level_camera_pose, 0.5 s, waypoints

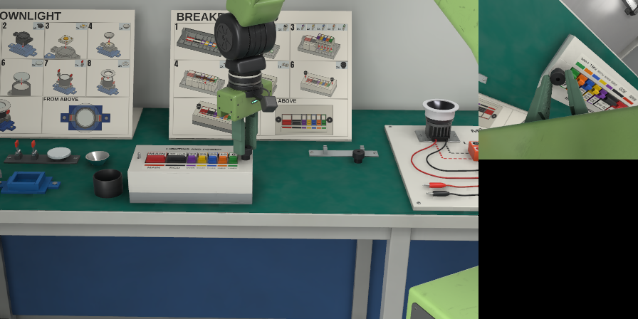R 11 665 1434, 0 100 0, -66 0 -75, 25. Base. Camera 744, 0 43 90, 100 0 0
R503666609500600500434500425025 B500500500

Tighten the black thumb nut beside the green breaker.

R503666609500600500445500417040
